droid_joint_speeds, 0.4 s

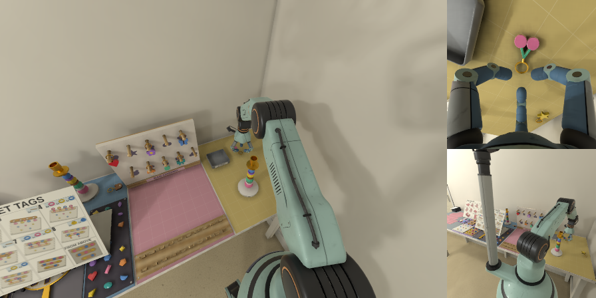R joints 18 61 62 2 52 71, 605 -201 837, -1 0 -100, 1 -100 0, 34, tips 0 -25 133, 21 13 133, -21 12 133. Torso joints 310. Base. Head -25 47. Camera 42 176 1562, 62 -29 -73, -42 -91 0

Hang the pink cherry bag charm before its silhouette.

[-0.01, 0.16, -0.09, 0.00, -0.06, 0.10, 0.77, 0.000, 0.000, 0.000, 0.000, 0.000, 0.000, 0.000, 0.000, 0.000, 0.000, 0.000, 0.000, 0.000, 0.00, 0.00]
